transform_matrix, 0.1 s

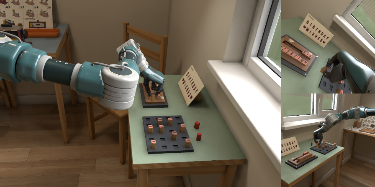R 585 -283 101, -1 0 -100, 77 -64 -1, 3, tips 15 34 124, 16 60 125, 7 44 65, -10 40 58, -22 41 53. Base. Camera -125 -894 687, 61 59 -53, 71 -71 3
matrix: 0.642 0.767 -0.006 0.585 0.767 -0.642 0.005 -0.283 0.000 -0.007 -1.000 0.101; gripper: 0.003; thumb: 0.015 0.034 0.124; index: 0.016 0.060 0.125; middle: 0.007 0.044 0.065; ring: -0.010 0.040 0.058; little: -0.022 0.041 0.053
base: 0.000 0.000 0.000

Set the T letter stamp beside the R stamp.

matrix: 0.642 0.766 0.000 0.633 0.766 -0.642 0.004 -0.251 0.003 -0.002 -1.000 0.102; gripper: 0.000; thumb: 0.016 0.043 0.122; index: 0.018 0.050 0.123; middle: 0.007 0.044 0.064; ring: -0.010 0.041 0.057; little: -0.021 0.041 0.052
